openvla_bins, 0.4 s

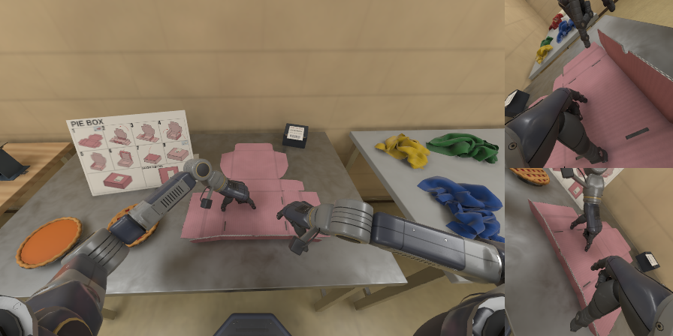R 115 189 548, 2 73 69, -53 -57 63, 73, tips 15 -14 122, 15 105 124, 6 44 74, -10 40 66, -21 39 60. L -49 152 696, 1 70 71, -100 7 -5, 71, tips 16 13 122, 16 -103 124, 6 -44 74, -10 -40 66, -22 -39 60. Base. Head 0 45. Camera 613, 0 -71 -71

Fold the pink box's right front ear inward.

182 152 90 114 129 116 192 128 128 128 128 128 128 128 128 128 128 128 128 128 128 128 128 128 128 128 128 128 149 128 128 128 127 128 128 128 128 128 128 128 128 128 128 128 128 128 128 128 128
